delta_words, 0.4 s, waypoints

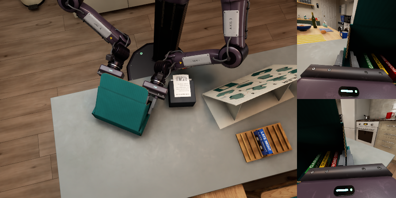R -206 966 357, -38 15 -91, -92 1 38, 2. L -8 965 277, -36 14 -92, -93 -1 36, 19. Base. Camera 1075, 0 95 32, 100 0 0

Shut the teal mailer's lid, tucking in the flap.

R near 1 tipaway 0 close 2 L right 10 up 5 away 15 tipaway 0 open 7 B500500500
